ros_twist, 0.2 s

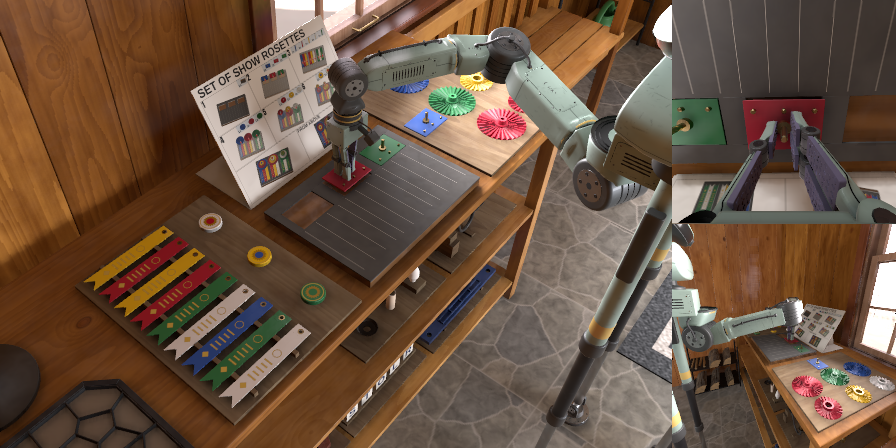R 752 193 57, 0 0 -100, 2 100 0, 16. Base. Camera -20 1128 1132, 45 -52 -72, -76 -65 0

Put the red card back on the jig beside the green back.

twist: {linear: {x: 0.000, y: 0.000, z: -0.034}, angular: {x: 0.00, y: 0.00, z: 0.00}}
gripper: {position: 0.012}
cmd_vel: {linear: {x: 0.000, y: 0.000}, angular: {z: 0.00}}
